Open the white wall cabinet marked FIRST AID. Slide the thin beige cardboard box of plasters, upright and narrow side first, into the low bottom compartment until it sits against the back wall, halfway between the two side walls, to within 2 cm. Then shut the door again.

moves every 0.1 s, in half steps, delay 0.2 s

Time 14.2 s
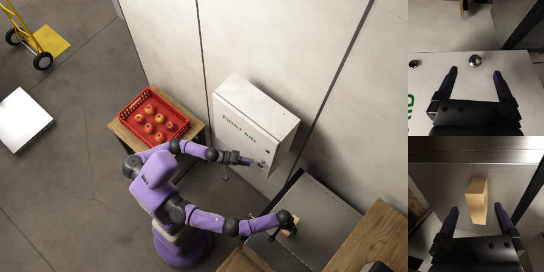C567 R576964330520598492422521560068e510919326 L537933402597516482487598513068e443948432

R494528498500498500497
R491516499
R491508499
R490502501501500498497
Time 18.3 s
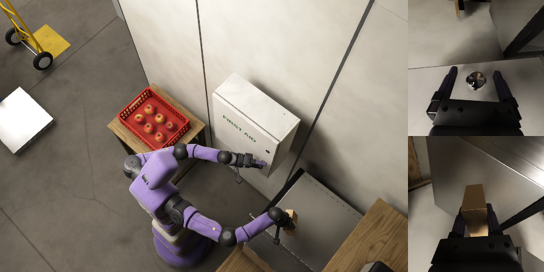C567 R577957333550586487414550502035e503923312 L552935399597519482484597515068e451937420

R494484510464452475500 L491498499502500501460
R491486511461454475500 L489500498500500500460
R490488512460456474500 L489500498500500500460
R490492512459456471500 L491498499500500500460
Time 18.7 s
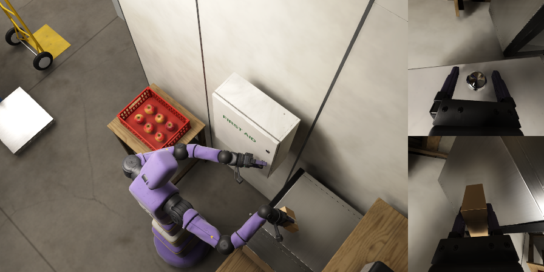C567 R577954335567573488429559462035e501935307 L552935399596520482483597516048e451937420

R487496513457458470500
R487498513456460472500
R487500513455462471500
R486500515454464468500
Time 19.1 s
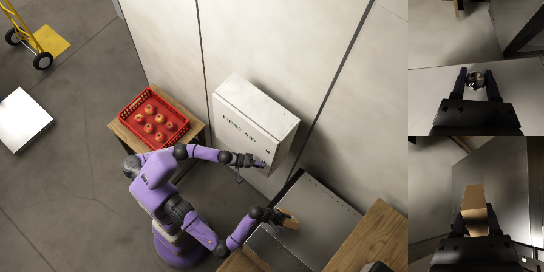C567 R575953338584553492460552425035e496946304 L552936399596520482483597516034e451937420

R486498515455468466500
R486498515455472466500
R484498514457476467500
R485498512462480471500
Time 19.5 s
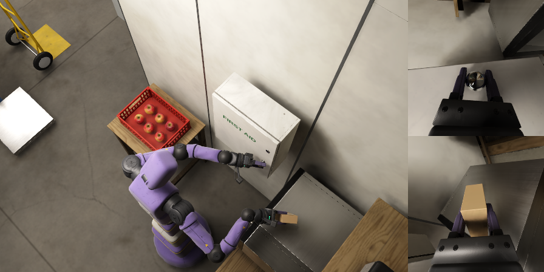C567 R573953341595530501492527404035e489953301 L552936399596520482483597516034e452936420

R490498508474486478500
R491498506483492486500
hold
hold
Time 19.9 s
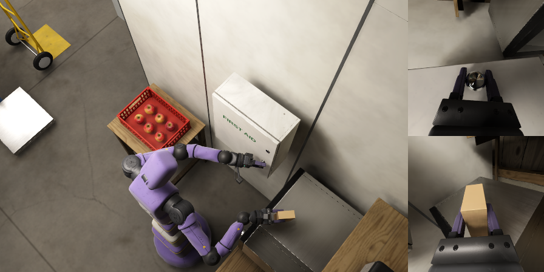C567 R572953344599512508508502400035e485955300 L552936399596520482483597516034e451937420

hold
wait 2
R494494498
hold
hold
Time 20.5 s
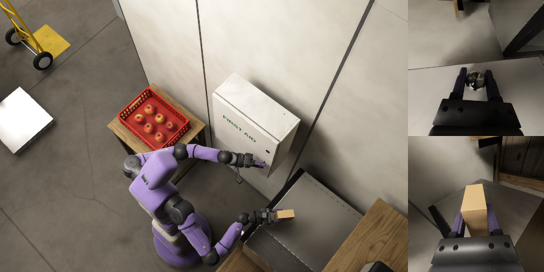C567 R571953344599511508509500400035e485955299 L552936399596520482483597516034e451937420

hold
R496498500 L488496497
L482496491500504500500
R492498502499498497500 L467496477500510500500
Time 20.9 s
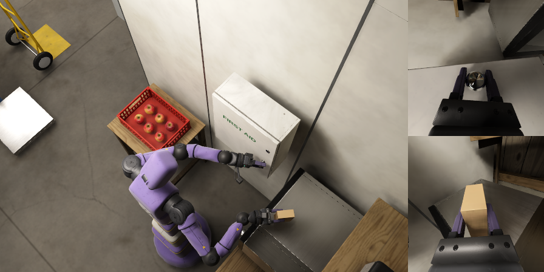C567 R571953344599511508508500400035e485955299 L552936398596520482483597516034e451937420

R486496507499496497500 L447498461500520500500
R476496523500486500500 L423498446502530501500
R465496539500476500500 L404498438503536502500
R458498558501468498500 L396498443503538502500
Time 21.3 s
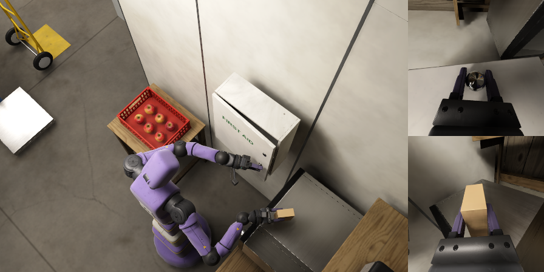C567 R570953346598511513514500401035e484955299 L544936391593520469485597518034e448941427

R452500574501460498500 L397498450503540502500
R450502582501456498500 L397498460505540503500
R449502584500456500500 L396498466506540502500
R446502584500462500500 L391498473508540503500
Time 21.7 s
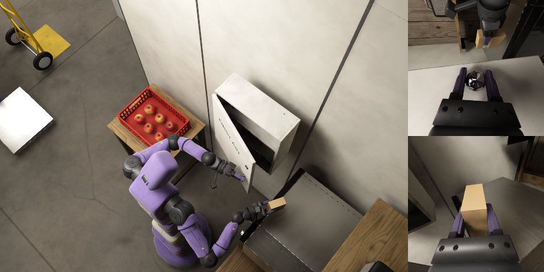C567 R560953361591509540540500408035e483954298 L522936380580522444490597524034e440943438

R440502585501466498500 L389498481508540503500
R437502588501472498500 L388498490508540503500
R435502589501476498500 L388498497507540500500
R434500591501476498500 L390498505507538500500
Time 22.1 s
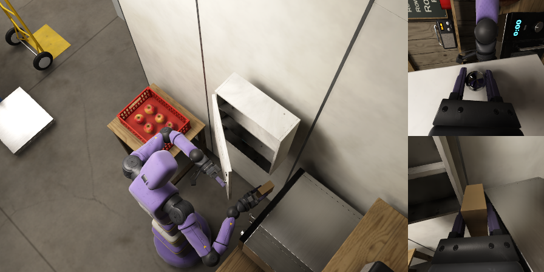C567 R548954380578509562562500421035e487954300 L498936375560524424497596528034e430943447

R434500588500476500500 L395498511507536500500
R434500584500478500500 L413498513506532499500
R434500577501478498500 L433498512504524500500
R439498565501478498500 L460498507504514500500
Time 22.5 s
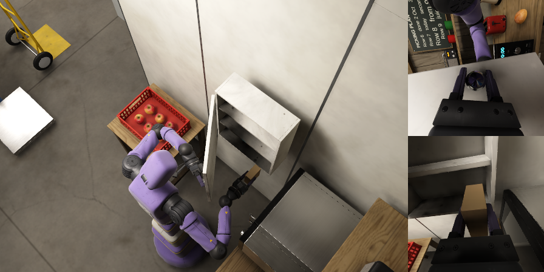C567 R533955401565508575575500434035e496954308 L475936377535527410506595531034e420947452

R444496554500480500500 L482498503503506499500
R457496537500486500500
R472496522498492499500
R485498509
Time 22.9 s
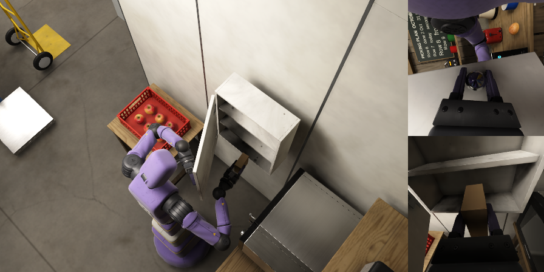C567 R524955411557507582582501443035e498960317 L471936378532527409507595531034e418948453

R492498502500498500500
hold
hold
hold
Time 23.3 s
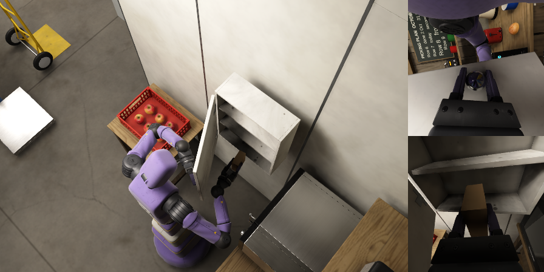C567 R522955413555508583583500445035e499960318 L472936378532527409507595531034e418948453

hold
R497500498 L494496498
L492496497
R497500498
hold
R495498497
hold
